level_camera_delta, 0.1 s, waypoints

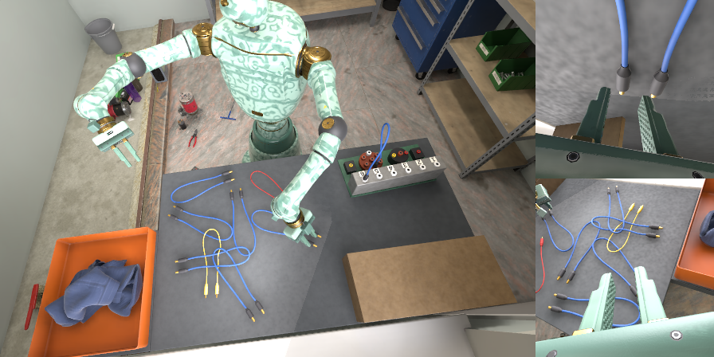R -506 737 456, 50 59 -64, -78 -1 -62, 22. L 86 983 244, 43 85 -31, 60 0 80, 31. Base. Camera 1028, -6 89 45, 100 7 0

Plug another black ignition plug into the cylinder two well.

R500500500 L496505498499491500500 B500500500
